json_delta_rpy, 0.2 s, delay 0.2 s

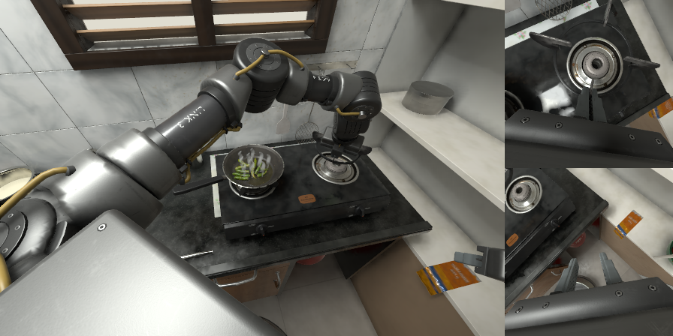R 471 -272 274, 49 9 -86, 17 -99 0, 40. L 705 61 228, 42 2 -91, 5 -100 0, 3. Base. Head 32 47. Camera 119 41 695, 59 36 -73, 53 -85 0

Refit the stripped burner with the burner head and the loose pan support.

{"left": {"position": {"x": 3.1, "y": -3.3, "z": -23.9}, "grip": 0.00}}
